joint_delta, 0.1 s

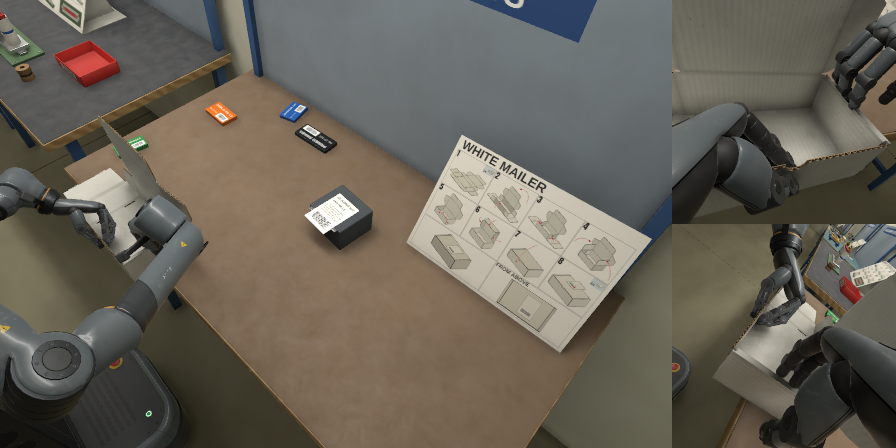R joints 19 64 -46 102 -83 53 108, 397 -140 954, 1 2 -100, 0 100 2, 48, tips 17 14 124, 27 80 124, 6 78 123, -16 80 121. L joints -30 23 -41 123 11 -37 50, 325 6 908, -9 -71 -70, -99 -1 13, 0, tips 16 -35 123, 23 -47 124, 6 -51 125, -13 -51 118. Torso joints 816. Base. Camera 285 -877 1811, 42 46 -78, 74 -68 0

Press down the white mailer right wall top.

R518510496515484515539506t500500500i500501500m500512505r500499500 L501502501502504498501500t507466484i498526484m500501499r500503499 T499 B500500500
